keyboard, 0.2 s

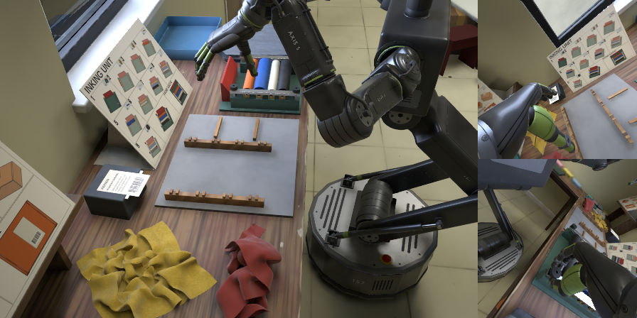R 178 739 1349, -1 100 0, -8 0 -100, 17, tips 15 31 124, 24 63 125, 6 63 125, -10 40 64, -21 39 58. L -49 501 846, -1 100 0, 99 1 -11, 96, tips 15 12 123, 21 -106 124, 4 -106 125, -13 -107 122, -28 -104 102. Base. Camera 829, -3 67 74, 100 5 0

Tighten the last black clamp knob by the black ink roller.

R> f1 s1 e20 x15 index 0 -1 0 middle 0 -1 -1 ring 0 0 -3 little 0 0 -1
